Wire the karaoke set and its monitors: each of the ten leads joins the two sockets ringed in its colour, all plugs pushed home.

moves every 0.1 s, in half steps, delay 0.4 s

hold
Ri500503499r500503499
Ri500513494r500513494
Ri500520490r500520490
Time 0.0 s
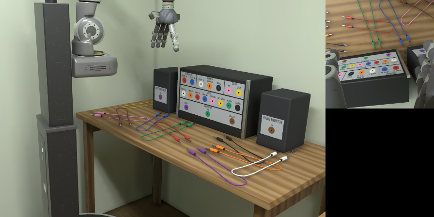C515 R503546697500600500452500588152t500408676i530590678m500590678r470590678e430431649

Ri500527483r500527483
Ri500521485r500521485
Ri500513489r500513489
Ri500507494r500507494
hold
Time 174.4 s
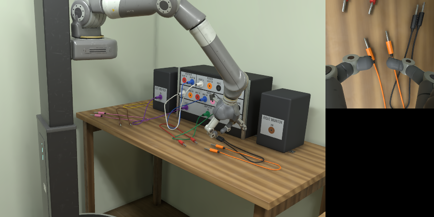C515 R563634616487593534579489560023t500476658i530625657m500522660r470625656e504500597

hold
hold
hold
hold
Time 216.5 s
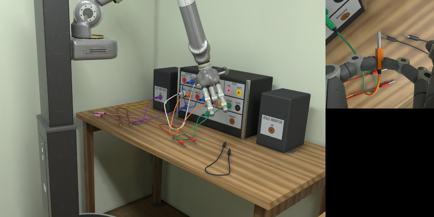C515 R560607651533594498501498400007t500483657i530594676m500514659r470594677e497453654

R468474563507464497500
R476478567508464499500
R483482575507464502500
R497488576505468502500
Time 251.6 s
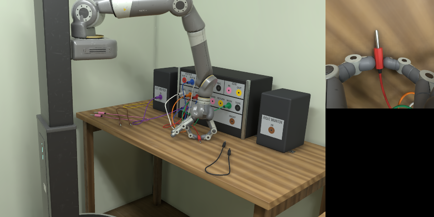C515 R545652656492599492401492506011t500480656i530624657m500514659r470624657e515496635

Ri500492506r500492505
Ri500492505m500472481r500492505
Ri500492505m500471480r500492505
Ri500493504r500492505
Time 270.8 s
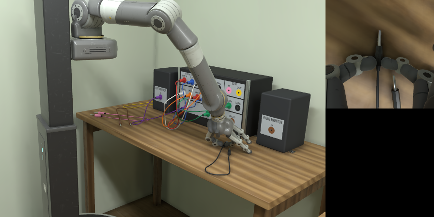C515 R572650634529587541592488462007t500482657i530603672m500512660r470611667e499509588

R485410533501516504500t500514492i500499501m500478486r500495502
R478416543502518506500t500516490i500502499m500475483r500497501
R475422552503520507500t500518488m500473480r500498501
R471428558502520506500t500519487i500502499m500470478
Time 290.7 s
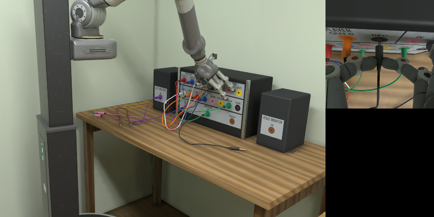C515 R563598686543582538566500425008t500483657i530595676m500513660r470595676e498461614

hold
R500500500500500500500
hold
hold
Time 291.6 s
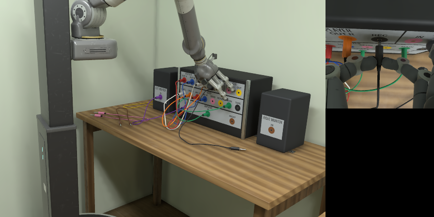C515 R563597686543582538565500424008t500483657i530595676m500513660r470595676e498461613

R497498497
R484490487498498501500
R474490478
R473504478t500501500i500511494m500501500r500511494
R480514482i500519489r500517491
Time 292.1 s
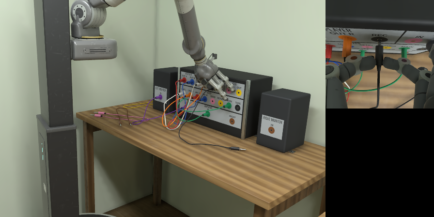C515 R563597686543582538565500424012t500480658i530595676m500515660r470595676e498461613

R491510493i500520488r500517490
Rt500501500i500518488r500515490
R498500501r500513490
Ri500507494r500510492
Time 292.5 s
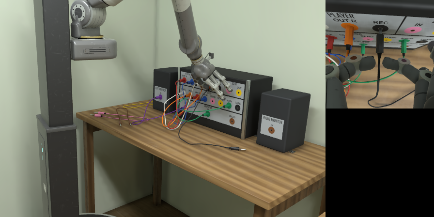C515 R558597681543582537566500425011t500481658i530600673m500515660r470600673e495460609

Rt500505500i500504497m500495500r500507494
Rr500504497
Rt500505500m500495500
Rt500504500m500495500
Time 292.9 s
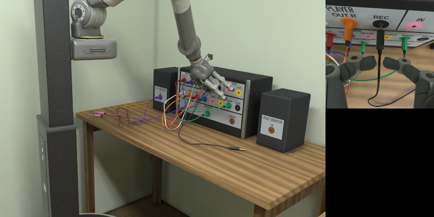C515 R558598681543582537566500425011t500481658i530622660m500516660r470620661e495461607

Rt500504500m500495500
Rt500504500m500494499
Rt500505500m500494499
Rt500503498m500494497r500499501
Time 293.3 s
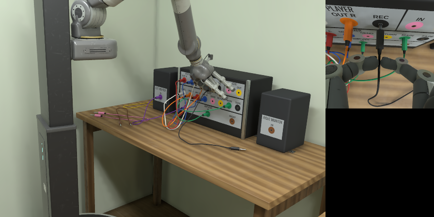C515 R558598681543582538566500425002t500486658i530624657m500511660r470626656e495461607

Rt500511493i500495504m500482488r500496503
Rt500518487i500493506m500471478r500493506
R503500503t500521485i500492506m500467473r500493506
R507500508i500492506r500492506
R513500512i500492506r500492506
R519498516i500492505r500492506
R524498519i500492505r500492505
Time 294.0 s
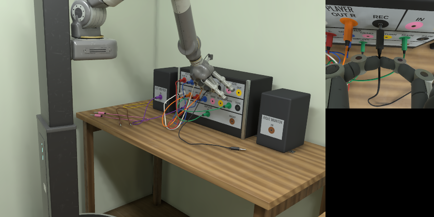C515 R558598681543582538566500425000t500489658i530621660m500508661r470621660e495461607

R529498526i500492505r500492505
R526502524i500492505
Ri500492505m500468475r500494503
Ri500493503
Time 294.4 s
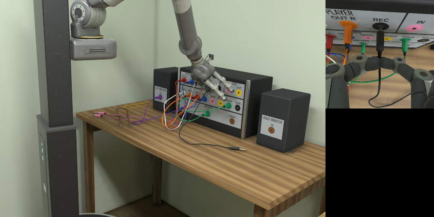C515 R559598682542582538566501425000t500490657i530611668m500508661r470612667e496461609

Ri500496502r500495502
Ri500497501r500495502
R515500511t500517488i500499500m500470477r500498501
R506500504t500508494i500510495m500483487r500509495
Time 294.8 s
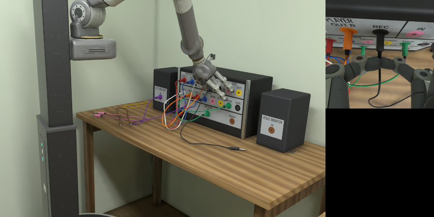C515 R561598684542582538566501425000t500490657i530601674m500508660r470604672e497461612

R500500500t500494499i500523486m500503497r500517490
R497500499t500487501i500522486m500514500r500521486
R492496495t500487501i500516489m500514500r500516489
R478490482t500489502i500510492m500512502r500512491
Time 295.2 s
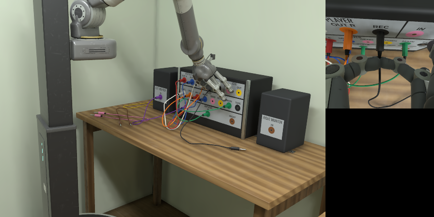C515 R561598684543582538566500425000t500490657i530596676m500508660r470598675e497461611

R461480465500504500500t500496501m500504501
R446474448499510498500
R439476440499516498500m500499500
R443490440499524498500
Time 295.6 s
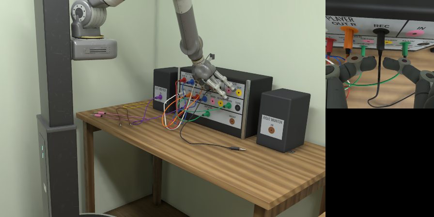C515 R560598683543582538566500425015t500480657i530620661m500518659r470619662e496461610

R457504441497532499500
R476518447498534501500
R496528448496534501500e507524485
R514536441493532503500
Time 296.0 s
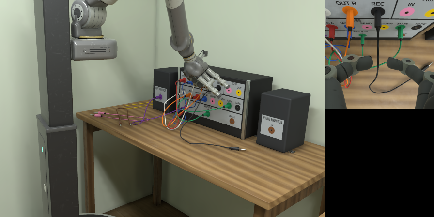C515 R549593673546582534560499420023t500476658i530625657m500522660r470624658e487455601

R531542435493532505500
R545542432492530507500
R552538434491530510500
R551534442493530511500e531504544
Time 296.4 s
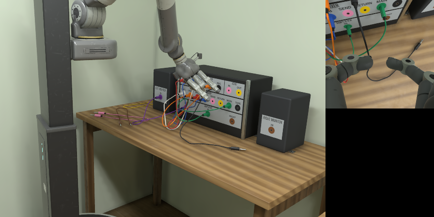C515 R544597658554583518536497407023t500476658i530625657m500522660r470624658e486459594

R544532453494532513500e533508548
R537528463494532513500
R534526470496532512500
R531526474498532511500
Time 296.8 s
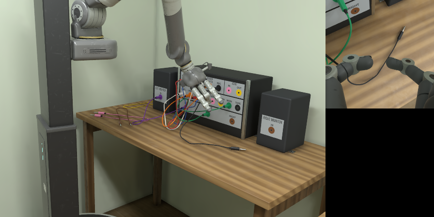C515 R554606643551586501513493401023t500476658i530625657m500522660r470624658e492462600

R529530476498532511500
R530536478500530511500
R532548484499528509500e533552520
R536564487499526509500
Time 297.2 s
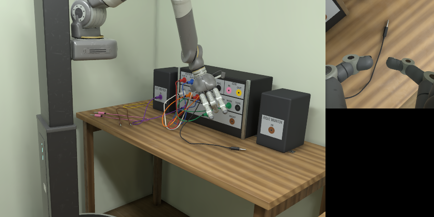C515 R562613634541591487489491401023t500476658i530625657m500522660r470624658e499464612

R533570492500520506500
R526560496501512502500
R515540501
R506516500
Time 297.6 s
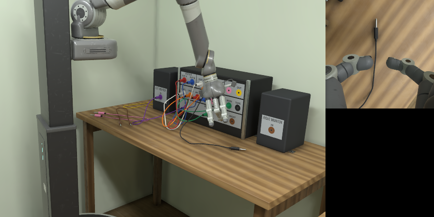C515 R568621630531593480470490405023t500476658i530625657m500522660r470624658e504471616

R502502499500500500500
R500498500
hold
R502506499499500496500
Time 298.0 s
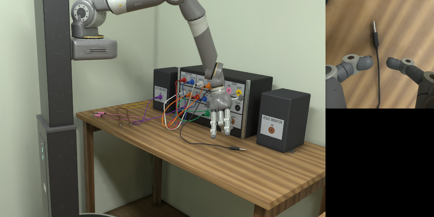C515 R574634629526594477461489409023t500476658i530625657m500522660r470624658e510485619

R511520496497496493500
R519536493495494487500e511532511
R522550492494492483500e512548510
R522554490494490483500e511558502
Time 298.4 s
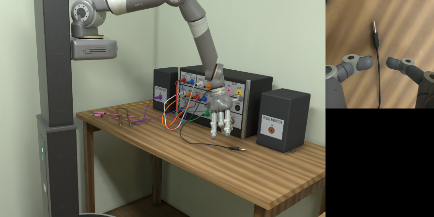C515 R574634629525594477461489409023t500476658i530625657m500522660r470624658e510485619

R519550493494492485500
R511542496496496489500
R506532498
R502522499
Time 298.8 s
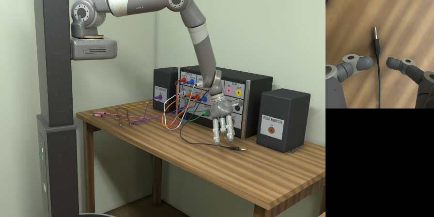C515 R578642627534591475463489408023t500476658i530625657m500522660r470624658e512492621

hold
R497508499
hold
hold
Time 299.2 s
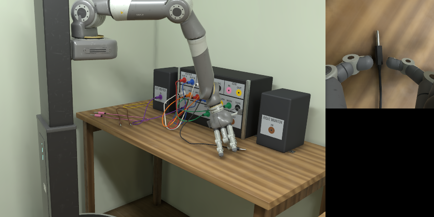C515 R581651626542587474466488407023t500476658i530625657m500522660r470624658e513502621

Rt500503501m500495500
hold
Rt500503501m500495500
Rt500503501m500495500
Rm500495500
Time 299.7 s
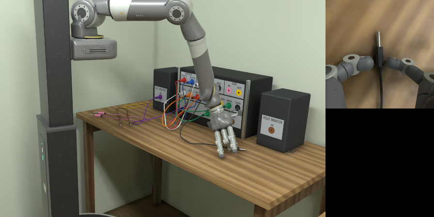C515 R581651626543587475466489407021t500477657i530625657m500522660r470624658e513503621

Rt500503501m500495500
Rt500500501m500500499
R497506497t500504498i500498501m500490494r500499501
Rt500511493i500495504m500479486r500496503
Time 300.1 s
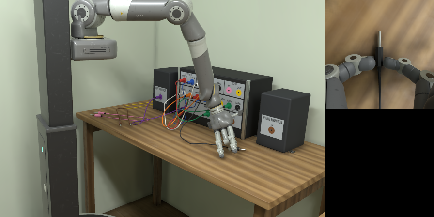C515 R581652626543587475466489407011t500480657i530625657m500515660r470624658e513503621

Rt500514492i500493506m500476484r500493506
Ri500492506r500492506
Rt500516492i500492506m500474484r500492506
Rt500516491i500492506m500474483r500492506
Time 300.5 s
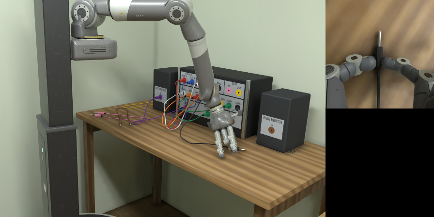C515 R581652626542587475466489407008t500482657i530622659m500513659r470622659e513503621

Rt500517490i500492505m500473482r500492506
Ri500492505m500473481r500492506
R497498499t500518489i500492505m500472480
R494478496i500492504r500492506
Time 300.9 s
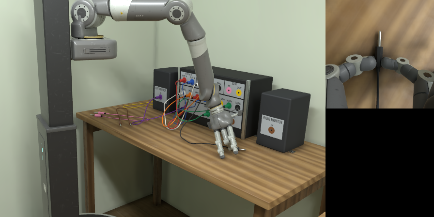C515 R581651626542587474466489407008t500482657i530614666m500512660r470617663e513503621

R490448495502496499500t500519488i500494503m500471479
R487418494502490499500i500495502r500497502e481420473
R484408497502484499500i500495502m500470478r500499500e473410467
R485418506504476499500t500520487m500469477e470422466
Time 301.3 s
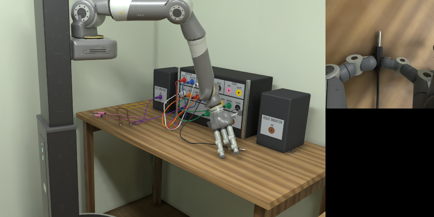C515 R580651625542587474466488407007t500482657i530604672m500512660r470612667e513503621

R488436513504468500500e470438466
R494456517504464500500r500504497
R495470521504464500500
R496474523504464500500
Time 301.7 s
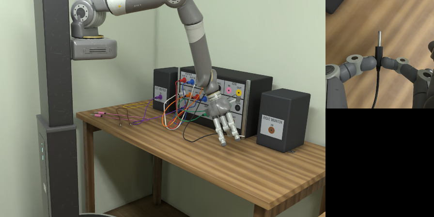C515 R577633625545587479475489404007t500482658i530597675m500513660r470605672e510487616

R498472524504464500500
R496470525504464500500
R497470527505464502500
R497470527505464502500
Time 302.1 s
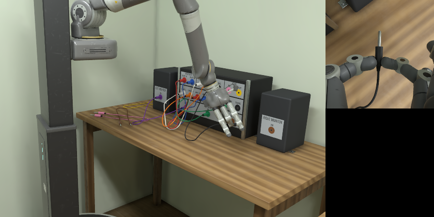C515 R576623630549587496506493400007t500482658i530596675m500513661r470602674e503475608

R498470529505464502500
R496470529505466502500
R498472535505466502500
R506474545503466501500
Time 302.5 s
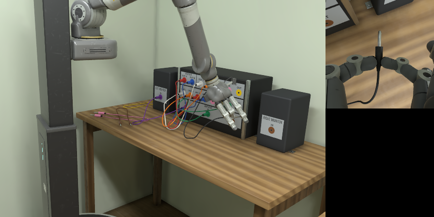C515 R575617636547588510530495405007t500482658i530595676m500513661r470602674e500471605

R513484557503470501500
R519498563503480501500
R522514554503490501500t500519487i500499501m500470477
R515532533t500516490i500496502m500474482r500505497
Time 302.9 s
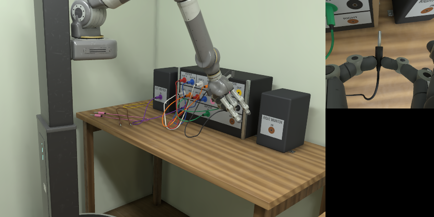C515 R575610645540588526557498418007t500482658i530595676m500513661r470602674e498466606

R508536516t500513492i500492503m500479486r500502499
R504520505500500500500t500509494i500494502m500484490r500503498
Ri500499500m500484491r500503498
Ri500503499r500504498
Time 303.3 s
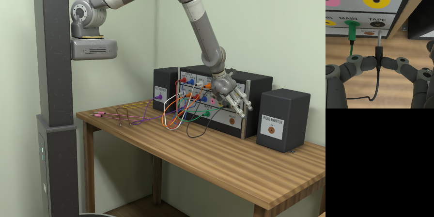C515 R579612656536588531565500424007t500482658i530595676m500513661r470602674e501469612

hold
Ri500504499r500504497
hold
Rr500499501
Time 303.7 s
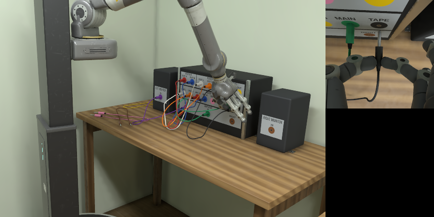C515 R579616657536588532565500424007t500482658i530590678m500513661r470603673e504473613

Rr500496502
Rr500497502
Rr500502499
hold
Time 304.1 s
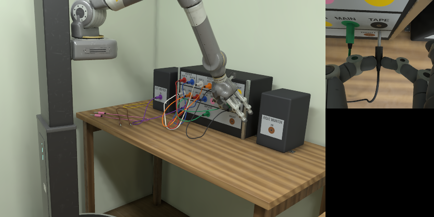C515 R579616657536588532565500424007t500482658i530594677m500513661r470607671e504473613

hold
hold
R500500504497500503500
R503500507495500504500
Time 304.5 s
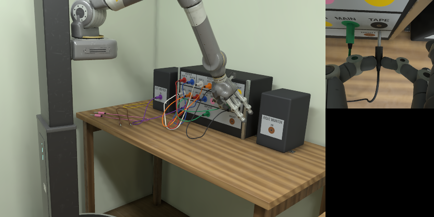C515 R579616657536588532565500424007t500482658i530594677m500513661r470604673e504473613

R511500513497500503500t500510494m500483490
R514500514499500503500t500509495m500485491
R509500507
hold
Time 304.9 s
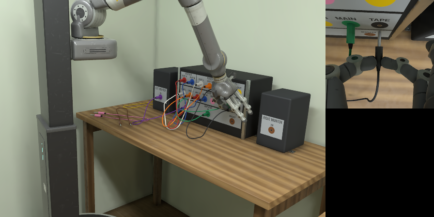C515 R579615658535589531565500424007t500482658i530594677m500513661r470606672e504472615

Rt500509494
hold
hold
hold
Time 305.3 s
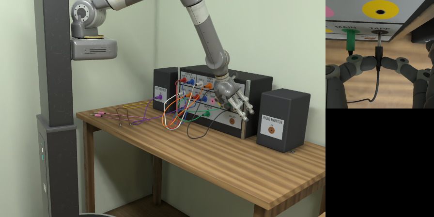C515 R582616660534589530565500424007t500482658i530594677m500512661r470606672e506472621

R500498500
hold
hold
hold
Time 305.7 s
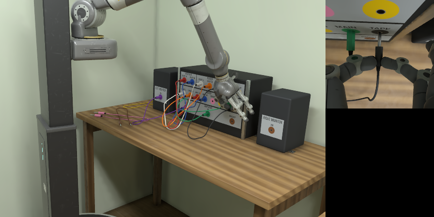C515 R582616660534589530565500424007t500482658i530594677m500512661r470606672e506472621

R506500504
R510498509
R513498512
R512498510
R507498508t500511493m500482489
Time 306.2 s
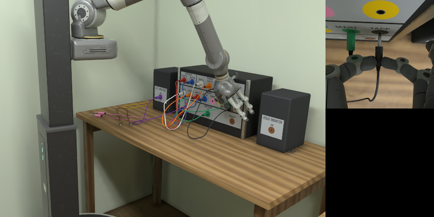C515 R582616660534589529565500424007t500482658i530594677m500512661r470606672e506472621

Rt500513492m500479487
Rt500515490m500476484
Rt500517489m500473481
Rt500514492m500478486
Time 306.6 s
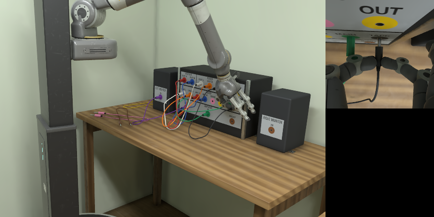C515 R584615662534589530565500424007t500482658i530594677m500512661r470606672e507473624

Rt500505497m500492496r500501500
Rt500499500m500501500
Rt500497500m500502500
Rm500502500r500500501
Rt500498500m500502500r500500501
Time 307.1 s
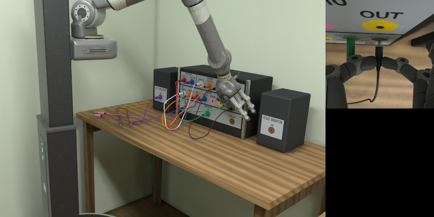C515 R584615662534589529565500424007t500482658i530594677m500513661r470606672e507473624

R499500498t500501500i500506497m500503500r500502498
R491494493501500497500i500517491r500511492
R482488485503500497500i500517491m500501499r500515489
R475494479506498493500i500516490r500513490
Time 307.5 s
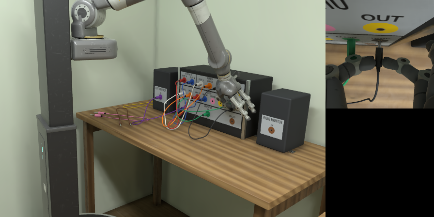C515 R584615662534589530565500424012t500480658i530594677m500514661r470605672e507473624

R474502478510498488500i500513490r500509493
R480512482509498490500i500511491r500506495
R489514487506498493500i500508493
R496512500
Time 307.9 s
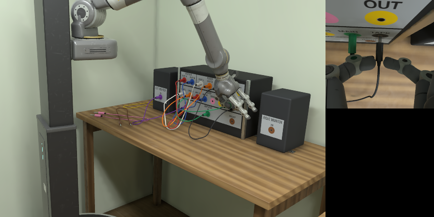C515 R582614660536588531565500424012t500481657i530610668m500516660r470617664e505471620

hold
Ri500501499
hold
hold
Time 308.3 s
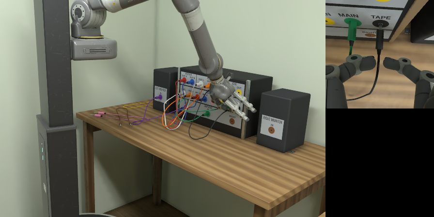C515 R578616657541584536566500425012t500481657i530623658m500516660r470624657e501477602

hold
Rt500505500m500495500
hold
Rm500495500
Rt500504500m500495500
Rm500495500
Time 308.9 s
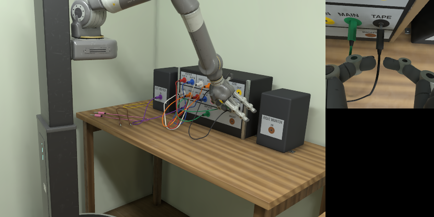C515 R578616657541584536566500425011t500481657i530624657m500516660r470625657e501478601

Rt500504500m500495500
R503500503t500504500m500494500
R509500507t500500499m500497499
R516498513t500508495i500497503m500487491r500498501
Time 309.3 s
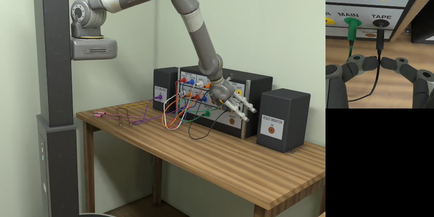C515 R578616657541584536566500425001t500486658i530624657m500510660r470625657e501478601

R520498518t500515490i500494505m500476482r500495504
R522500524t500521486i500492506m500469475r500493506
R524500525i500492506r500492506
R520498520i500492506r500492506
